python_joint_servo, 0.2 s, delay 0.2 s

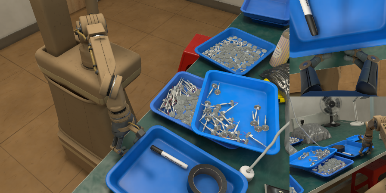R joints 36 52 60 -8 63 41, 451 -245 16, 27 -4 -96, -15 -99 0, 25, tips 0 -20 108, 10 20 109, -10 19 109. Torso joints 280. Camera 719 -547 642, -41 57 -71, 81 58 0
arm.servo_j([0.621, 0.908, 1.054, -0.139, 1.096, 0.722])
arm.gripper.move(0.025)
arm.move_thumb(0.000, -0.020, 0.108)
arm.move_index(0.010, 0.020, 0.109)
arm.move_middle(-0.010, 0.019, 0.109)
torso.move(0.280)

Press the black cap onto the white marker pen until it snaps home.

arm.servo_j([0.631, 0.873, 1.114, -0.123, 1.066, 0.714])
arm.move_index(0.010, 0.019, 0.109)
arm.move_middle(-0.010, 0.020, 0.109)
